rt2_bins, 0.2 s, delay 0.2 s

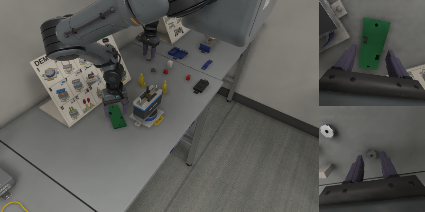R 485 -368 39, 0 0 -100, 100 0 0, 40. L 347 93 35, 0 0 -100, 58 82 0, 70. Base. Camera -191 706 858, 34 -64 -69, -84 -54 8

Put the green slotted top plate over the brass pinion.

0 128 128 128 128 128 128 146 128 128 121 128 128 130 65 128 128 128
